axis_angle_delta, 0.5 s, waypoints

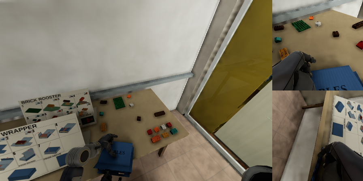R 220 117 771, 66 -12 -74, 17 99 0, 49, tips 15 3 124, 15 91 126, 6 44 75, -10 40 66, -21 39 60. L 365 106 822, -6 -50 -86, -100 -2 8, 68, tips 16 9 123, 15 -106 124, 6 -44 75, -10 -40 66, -21 -39 60. Base. Camera 117 -6 1444, 79 -6 -61, -7 -100 0

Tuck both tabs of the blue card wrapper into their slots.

right position: 0.3 0.0 0.0; rotation: 0.02 0.99 0.15 0.4; gripper: 4.9; thumb: 0.0 0.0 0.0; index: 0.1 0.1 0.0; ring: 0.0 0.0 0.0; little: 0.0 0.0 0.0
left position: 0.0 0.0 0.0; rotation: 0.14 -0.97 0.19 0.3; gripper: 6.8; thumb: -0.2 -0.1 0.0; index: 0.0 0.0 0.0; middle: 0.0 0.0 0.0; ring: 0.0 0.0 0.0; little: 0.0 0.0 0.0
base: 0.0 0.0 0.0
